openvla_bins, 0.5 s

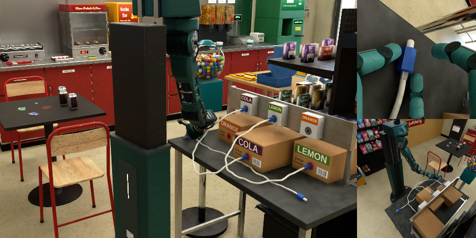R 79 85 2067, -6 25 97, 85 -50 18, 43, tips 0 -30 152, 26 15 152, -26 15 153. Base. Camera 739, 0 -95 -31

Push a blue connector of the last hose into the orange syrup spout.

128 129 129 128 128 128 64 128 132 128 125 126 128 132 126 128 128 128 128
